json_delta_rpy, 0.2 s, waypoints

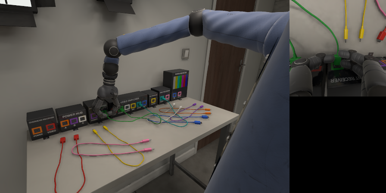R 835 -28 44, 6 17 -98, 0 99 17, 11, tips 0 -19 158, 15 10 159, -15 18 160. Base. Camera 82 250 423, 77 -55 -33, -58 -81 0

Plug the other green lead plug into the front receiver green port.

{"arm": {"position": {"x": 12.9, "y": -0.7, "z": 2.7}, "rotation": {"roll": -0.6, "pitch": -0.3, "yaw": 0.2}, "grip": 0.00, "thumb": {"thumb_x": 0.0, "thumb_y": 24.0, "thumb_z": -15.0}, "index": {"index_x": 0.0, "index_y": -19.3, "index_z": -12.2}, "middle": {"middle_x": 0.0, "middle_y": -22.1, "middle_z": -12.0}}, "base": {"forward": -0.1, "left": 0.6, "turn_left": 0.0}}
